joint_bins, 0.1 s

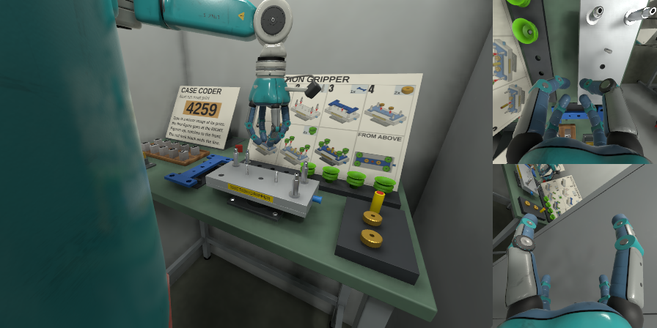R joints 19 36 20 121 101 -78 48, 420 -253 300, 39 91 -16, 91 -36 20, 126, tips 0 -73 123, 72 0 123, 0 72 123, -72 0 123. L joints 57 91 -60 114 -85 81 -69, 385 424 129, -1 0 -100, -28 -96 1, 24, tips 0 19 123, 19 0 123, 0 -19 123, -19 0 123. Torso joints 505. Base. Head 59 23. Camera 124 79 254, 47 79 -40, 86 -52 0

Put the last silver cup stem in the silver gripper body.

128 128 128 128 128 128 128 255 128 128 128 128 128 128 128 128 128 128 128 128 128 130 122 115 130 124 112 50 128 128 128 128 128 128 128 128 128 128 128 128 128 128 128 128 128 128
